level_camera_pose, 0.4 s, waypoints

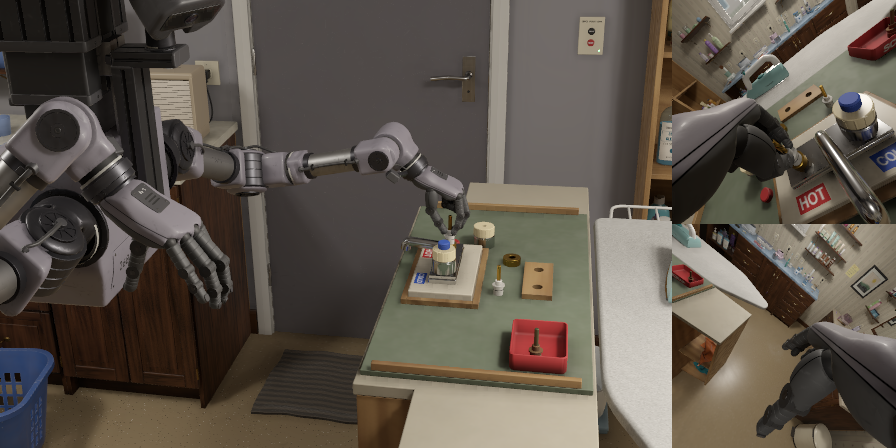R -211 510 1012, 0 100 0, 98 0 -21, 96, tips 15 -12 123, 26 105 124, 5 106 125, -16 106 122, -40 102 103. L 209 825 1862, 10 99 -4, -97 11 22, 5, tips 15 -38 123, 21 -59 125, 5 -57 124, -12 -43 55, -28 -41 51. Base. Camera 927, -2 40 92, 100 4 0
R447628503500600500598500479096t500500500i500500500m500500500r500500500l500500500 L552706716510599496403511522005t500500500i500500500m500500500r500500500l500500500 B500500500

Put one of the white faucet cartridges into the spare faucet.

L552709716510599496403510522000t503481492i499515494m500506497
